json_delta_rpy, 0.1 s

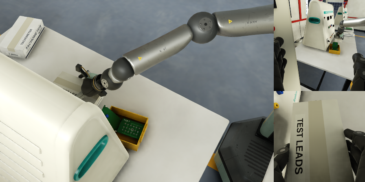R 535 -868 822, 7 -70 -71, -99 -11 1, 94, tips 0 -59 145, 23 53 147, 0 53 147, -23 53 147. L 504 19 1113, 37 -93 -7, -93 -37 -2, 126, tips 0 76 145, 23 -74 147, 0 -74 147, -23 -74 147. Camera 987 -334 1755, -50 -29 -81, -54 84 3

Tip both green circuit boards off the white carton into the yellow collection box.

{"right": {"position": {"x": -0.9, "y": 0.6, "z": -1.0}, "grip": 0.63}}
